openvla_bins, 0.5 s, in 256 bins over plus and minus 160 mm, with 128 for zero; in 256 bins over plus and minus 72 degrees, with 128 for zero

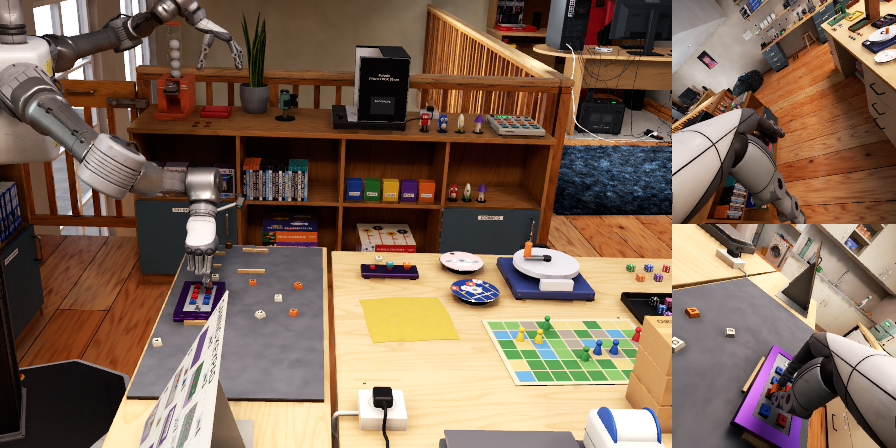R -303 132 1627, -4 94 33, 2 33 -94, 3, tips 16 37 134, 17 63 135, 7 49 68, -11 46 61. L -361 -489 2150, -4 93 37, -93 11 -35, 104, tips 9 10 133, 25 -112 135, 6 -113 135, -11 -113 131. Base. Camera 804, 4 -93 -37

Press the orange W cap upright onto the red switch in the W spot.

129 133 129 128 127 128 0 128 128 128 128 128 128 128 128 128 128 128 128 128 128 128 128 128 128 255 128 128 128 128 128 128 128 128 128 128 128 128 128 128 128
